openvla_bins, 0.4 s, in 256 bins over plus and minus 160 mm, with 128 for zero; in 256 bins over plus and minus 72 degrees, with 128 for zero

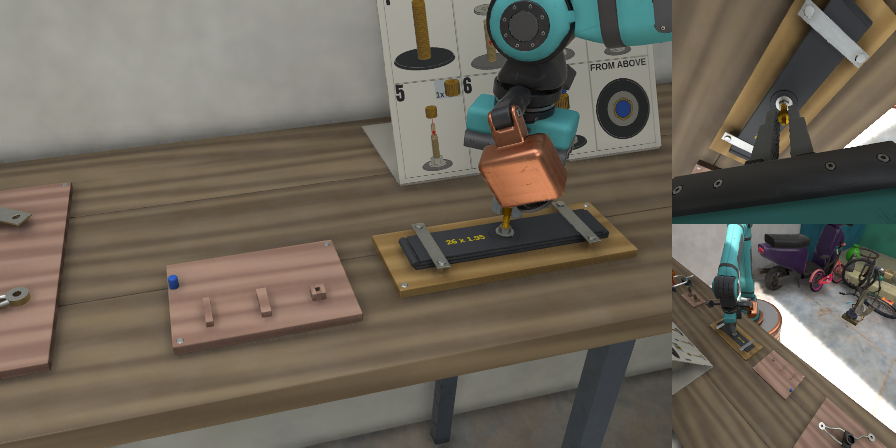R 202 -24 802, 1 82 57, 89 26 -39, 12. Camera 504, -1 -82 -57

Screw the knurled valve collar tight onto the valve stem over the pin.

128 128 128 129 194 173 20
